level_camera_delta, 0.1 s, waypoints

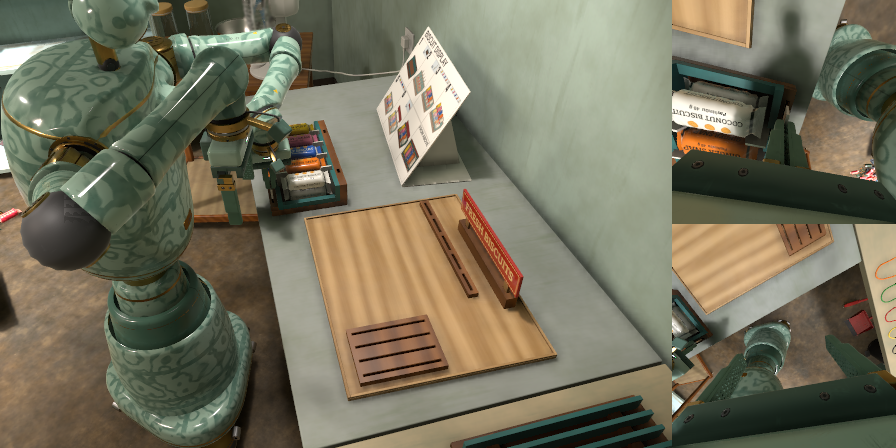R -176 525 677, 0 100 0, -3 0 -100, 110. L -189 760 1022, -4 99 17, -98 0 -20, 3. Base. Camera 838, -2 66 75, 100 3 0

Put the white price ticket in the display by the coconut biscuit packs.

R501500500 L500505499499500501497 B500500500
